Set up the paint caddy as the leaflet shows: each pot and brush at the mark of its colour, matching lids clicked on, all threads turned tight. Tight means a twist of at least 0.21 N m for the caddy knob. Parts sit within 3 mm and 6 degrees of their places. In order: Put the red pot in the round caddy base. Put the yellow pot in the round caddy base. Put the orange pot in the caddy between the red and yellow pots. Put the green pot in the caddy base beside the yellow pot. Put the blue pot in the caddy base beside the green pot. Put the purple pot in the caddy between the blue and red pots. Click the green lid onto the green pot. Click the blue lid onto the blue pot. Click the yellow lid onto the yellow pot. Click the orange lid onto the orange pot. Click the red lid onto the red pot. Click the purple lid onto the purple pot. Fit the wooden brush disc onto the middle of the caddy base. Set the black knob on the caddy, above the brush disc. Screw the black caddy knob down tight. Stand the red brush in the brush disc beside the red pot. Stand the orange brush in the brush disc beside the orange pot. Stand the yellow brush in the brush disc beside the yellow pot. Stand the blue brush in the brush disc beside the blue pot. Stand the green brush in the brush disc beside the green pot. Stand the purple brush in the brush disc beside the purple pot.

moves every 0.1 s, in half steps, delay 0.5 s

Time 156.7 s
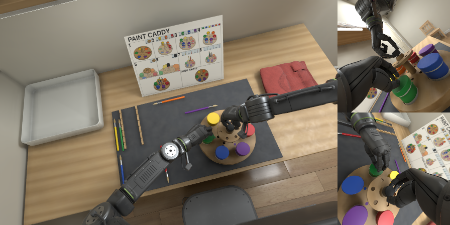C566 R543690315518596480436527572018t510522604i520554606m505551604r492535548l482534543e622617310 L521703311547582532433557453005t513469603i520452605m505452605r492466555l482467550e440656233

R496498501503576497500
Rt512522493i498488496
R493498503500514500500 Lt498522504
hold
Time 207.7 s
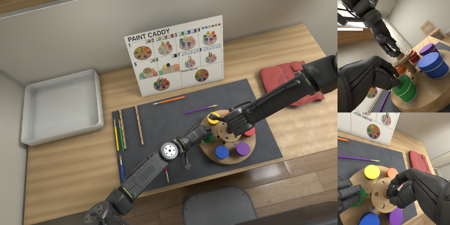C566 R541691314487597478549525583018t504524603i522551604m503558605r492534548l482534544e597600316 L521704311548582532433558453002t513466603i520452605m505452605r492466555l482467550e440656234

R504500499498450500500t493499499i500502500m499502500
R502500498500424500500t496499499i500503499m500503500e521480498 Lt497529503
R500500500500406502500t499495500i500507500m500506500r500500501l500500501e533488497
R498498500500406500500t504490500i500513500m501509500r500500503e550508497 Lt497529502
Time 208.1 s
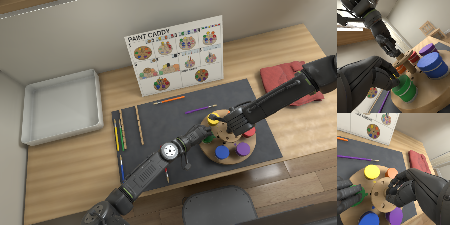C566 R542691314487597478549526583018t514523604i522551604m504558605r492535547l482535543e597600316 L521704311548582532433558453002t513466603i520452605m505452605r492466555l482467550e440656234

R498500500500416500500t506492501i498511501m501506500r500499503l501499504e554520496 Lt497529502
R500500498500444500500t506497501i498506501m502501500r500500505 Lt497529502
Ri498501501m501498500l500500503
Rm501498500l500500502
